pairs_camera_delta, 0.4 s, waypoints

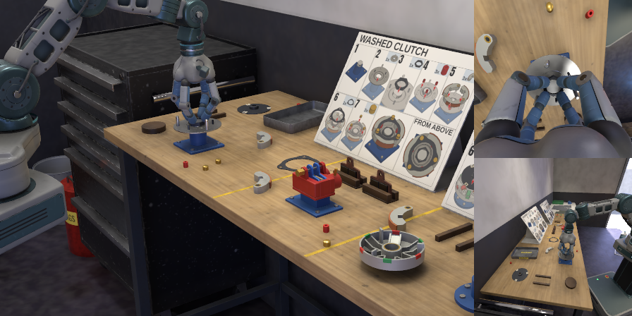R -103 -110 1931, 5 93 35, -90 -11 42, 26, tips 0 -22 156, 22 0 157, 0 23 157, -22 0 157. Base. Camera 654, -5 -94 -35

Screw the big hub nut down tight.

position x=+0 y=+3 z=+2 rotation rx=+2.9 ry=+52.6 rz=+19.8 grip=-15 thumb thumb_x=+0 thumb_y=+7 thumb_z=-3 index index_x=-12 index_y=+0 index_z=-5 middle middle_x=+0 middle_y=-14 middle_z=-6 ring ring_x=+13 ring_y=+0 ring_z=-6 | base forward=+0 left=+0 turn_left=+0.0
